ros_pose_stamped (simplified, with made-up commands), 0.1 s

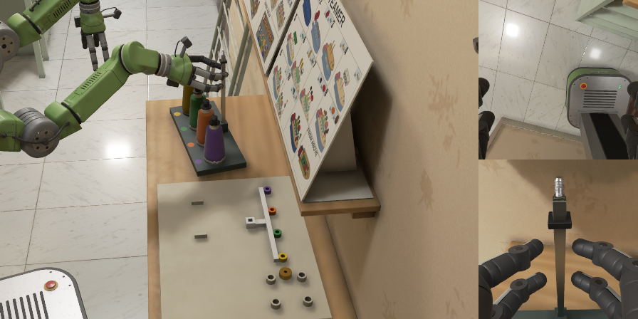R 686 -60 202, 93 -7 -36, -8 -100 1, 27, tips 19 -21 147, 18 21 146, -18 21 146, -18 -20 146. L 427 310 127, 0 0 -100, 0 -100 0, 126, tips 18 74 147, 18 -74 147, -18 -74 147, -18 74 147. Base. Camera 123 -1537 1144, 31 73 -61, 92 -38 1
right_pose: {position: {x: 0.6863, y: -0.0605, z: 0.2023}, orientation: {x: 0.824, y: -0.030, z: 0.565, w: 0.024}}
right_gripper: {position: 0.0265}
right_thumb: {thumb_x: 0.0186, thumb_y: -0.0212, thumb_z: 0.1467}
right_index: {index_x: 0.0184, index_y: 0.0213, index_z: 0.1462}
right_middle: {middle_x: -0.0184, middle_y: 0.0207, middle_z: 0.1464}
right_ring: {ring_x: -0.0184, ring_y: -0.0201, ring_z: 0.1461}
left_pose: {position: {x: 0.4267, y: 0.3096, z: 0.1270}, orientation: {x: 1.000, y: 0.000, z: -0.001, w: 0.000}}
left_gripper: {position: 0.1261}
left_thumb: {thumb_x: 0.0184, thumb_y: 0.0740, thumb_z: 0.1466}
left_index: {index_x: 0.0184, index_y: -0.0741, index_z: 0.1465}
left_middle: {middle_x: -0.0184, middle_y: -0.0741, middle_z: 0.1465}
left_ring: {ring_x: -0.0184, ring_y: 0.0741, ring_z: 0.1465}
base: {forward: 0.0000, left: 0.0000, turn_left: 0.000}

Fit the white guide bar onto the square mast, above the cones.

right_pose: {position: {x: 0.6775, y: -0.0595, z: 0.2045}, orientation: {x: 0.824, y: -0.030, z: 0.565, w: 0.024}}
right_gripper: {position: 0.0268}
right_thumb: {thumb_x: 0.0187, thumb_y: -0.0221, thumb_z: 0.1463}
right_index: {index_x: 0.0184, index_y: 0.0218, index_z: 0.1465}
right_middle: {middle_x: -0.0184, middle_y: 0.0205, middle_z: 0.1465}
right_ring: {ring_x: -0.0184, ring_y: -0.0199, ring_z: 0.1461}
left_pose: {position: {x: 0.4266, y: 0.3096, z: 0.1270}, orientation: {x: 1.000, y: 0.000, z: -0.001, w: 0.000}}
base: {forward: -0.0001, left: -0.0001, turn_left: 0.000}
